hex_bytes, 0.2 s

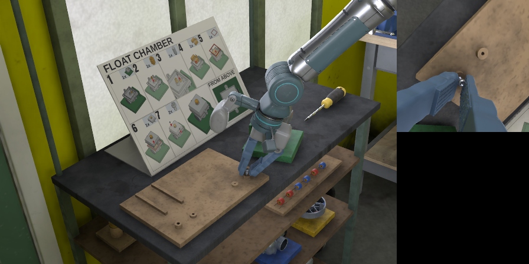R 66 717 990, -34 94 8, -91 -35 22, 8. Base. Camera 745, -3 52 85, 100 7 0

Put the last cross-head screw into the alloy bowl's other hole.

7FC7F9812800800800EB1800800800
